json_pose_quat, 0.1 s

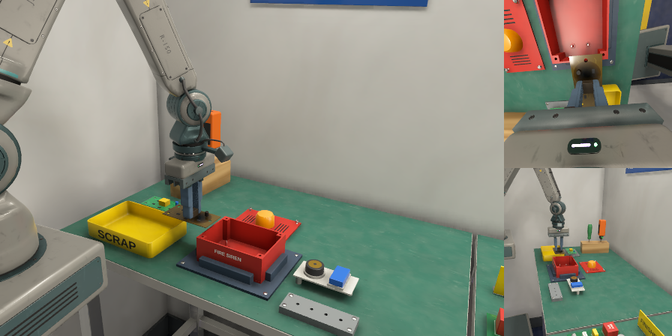R 400 -155 96, 1 -1 -100, -99 11 -1, 19. Base. Camera -272 -551 486, 87 34 -35, 38 -93 4
{"arm": {"position": [0.400, -0.155, 0.096], "rotation": [0.001, -0.667, 0.745, -0.005], "gripper": 0.019}, "base": [0.000, 0.000, 0.000]}

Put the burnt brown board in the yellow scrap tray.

{"arm": {"position": [0.400, -0.101, 0.096], "rotation": [0.002, -0.667, 0.745, -0.004], "gripper": 0.000}}
